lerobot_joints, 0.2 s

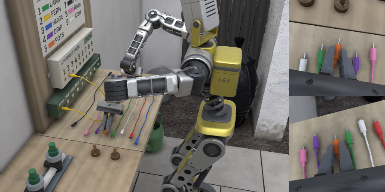R joints 102 18 -130 99 -95 96 -14, 422 -226 35, 3 -70 -71, -100 -4 0, 11. L joints 97 38 -118 111 -106 100 -19, 401 272 36, 4 59 -81, 100 -5 1, 11. Torso joints 411. Base. Camera -68 1314 909, 23 -82 -53, -96 -27 0
{"right_j1.pos": 102.4, "right_j2.pos": 17.7, "right_j3.pos": -129.8, "right_j4.pos": 99.1, "right_j5.pos": -94.6, "right_j6.pos": 96.1, "right_j7.pos": -14.2, "right_grip.pos": 10, "left_j1.pos": 96.5, "left_j2.pos": 38.5, "left_j3.pos": -117.9, "left_j4.pos": 111.0, "left_j5.pos": -106.5, "left_j6.pos": 99.9, "left_j7.pos": -18.7, "left_grip.pos": 10, "t1.pos": 411.4, "forward.pos": 0.0, "left.pos": 0.0, "turn_left.pos": 0.0}

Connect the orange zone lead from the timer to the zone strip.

{"right_j1.pos": 105.8, "right_j2.pos": 19.2, "right_j3.pos": -129.0, "right_j4.pos": 111.3, "right_j5.pos": -92.9, "right_j6.pos": 98.0, "right_j7.pos": -6.1, "right_grip.pos": 0, "left_j1.pos": 98.8, "left_j2.pos": 40.3, "left_j3.pos": -117.4, "left_j4.pos": 122.3, "left_j5.pos": -104.1, "left_j6.pos": 103.4, "left_j7.pos": -11.8, "left_grip.pos": 0, "t1.pos": 410.7, "forward.pos": 0.0, "left.pos": 0.0, "turn_left.pos": 0.0}
